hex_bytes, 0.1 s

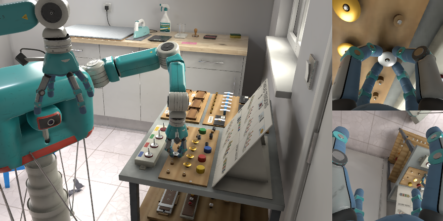R -244 293 678, 0 100 0, 67 0 75, 126, tips 0 -73 123, 72 0 123, 0 72 123, -72 0 123. L 46 626 964, -1 100 0, -72 -1 -69, 25, tips 0 19 123, 19 0 123, 0 -20 123, -19 0 123. Base. Camera 1450, 1 42 91, 100 -2 0

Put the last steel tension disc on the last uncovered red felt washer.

8008008008008008000008008008008008008008008008008008008008008017CC800800800EE680081A80082380080D8007D980D7E880080D800800800
